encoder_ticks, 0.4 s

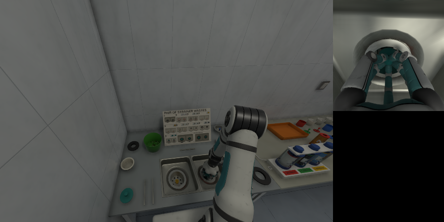R joints 28 37 127 -1 15 -155, 402 -185 776, 0 0 -100, -61 80 0, 14, tips 0 -14 146, 14 -4 145, 9 12 147, -9 12 146, -14 -5 146. Torso joints 684. Base. Camera 30 174 1649, 82 -10 -57, -13 -99 0
2371,2473,3498,2037,2222,288,14,0,-14,146,14,-4,145,9,12,147,-9,12,146,-14,-5,146,684,0,0,2048

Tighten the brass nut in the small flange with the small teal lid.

2371,2482,3497,2041,2210,430,33,-2,16,123,-23,9,109,-19,-24,103,16,-23,105,25,8,110,684,0,0,2048
